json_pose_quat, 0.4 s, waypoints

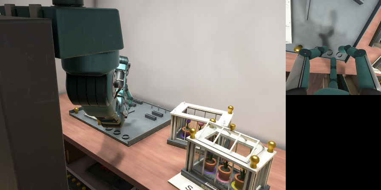R 506 304 112, 8 -19 -98, -22 -96 17, 34, tips 0 -26 152, 22 12 152, -22 13 152. Base. Camera -274 -434 573, 74 58 -34, 62 -78 2
{"arm": {"position": [0.506, 0.304, 0.112], "rotation": [0.093, 0.989, -0.105, 0.051], "gripper": 0.034, "thumb": [0.000, -0.026, 0.152], "index": [0.022, 0.012, 0.152], "middle": [-0.022, 0.013, 0.152]}, "base": [0.000, 0.000, 0.000]}

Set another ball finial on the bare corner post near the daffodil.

{"arm": {"position": [0.453, 0.418, 0.068], "rotation": [0.069, 0.995, 0.053, 0.047], "index": [0.022, 0.013, 0.152]}}
